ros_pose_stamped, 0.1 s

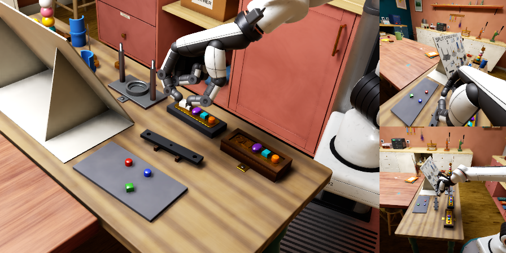R 443 -382 926, 46 -3 -89, -5 -100 1, 1, tips 25 50 154, 26 80 157, 9 64 89, -14 61 79, -31 59 72. Camera 1126 -75 1448, -73 -31 -61, -43 90 6
pose: {position: {x: 0.4429, y: -0.3817, z: 0.9265}, orientation: {x: 0.972, y: -0.024, z: 0.235, w: 0.008}}
gripper: {position: 0.0015}
thumb: {thumb_x: 0.0245, thumb_y: 0.0495, thumb_z: 0.1545}
index: {index_x: 0.0258, index_y: 0.0803, index_z: 0.1567}
middle: {middle_x: 0.0091, middle_y: 0.0644, middle_z: 0.0889}
ring: {ring_x: -0.0140, ring_y: 0.0612, ring_z: 0.0792}
little: {little_x: -0.0311, little_y: 0.0592, little_z: 0.0719}

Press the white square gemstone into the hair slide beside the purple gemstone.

pose: {position: {x: 0.4327, y: -0.3657, z: 0.9272}, orientation: {x: 0.971, y: 0.051, z: 0.234, w: -0.016}}
gripper: {position: 0.0000}
thumb: {thumb_x: 0.0254, thumb_y: 0.0565, thumb_z: 0.1514}
index: {index_x: 0.0268, index_y: 0.0742, index_z: 0.1537}
middle: {middle_x: 0.0091, middle_y: 0.0644, middle_z: 0.0888}
ring: {ring_x: -0.0142, ring_y: 0.0616, ring_z: 0.0789}
little: {little_x: -0.0303, little_y: 0.0586, little_z: 0.0727}
